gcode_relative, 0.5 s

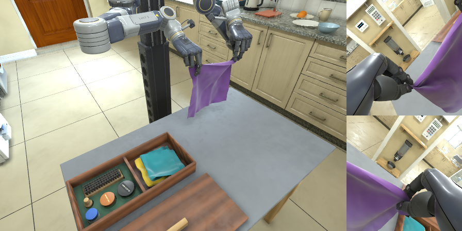R 413 -83 290, 29 3 -96, 95 8 29, 0, tips 15 40 126, 24 48 125, 9 51 127, -10 43 56, -22 42 51. L 414 137 293, 27 -11 -96, -88 36 -29, 0, tips 16 -44 125, 25 -53 127, 5 -45 125, -10 -43 56, -22 -42 51. Base. Camera 954 -519 654, -65 39 -65, 53 85 -3

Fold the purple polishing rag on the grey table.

T1 G91 G1 X-0.4 Y-0.6 Z0.2
T2 G91 G1 X0.0 Y0.1 Z0.3
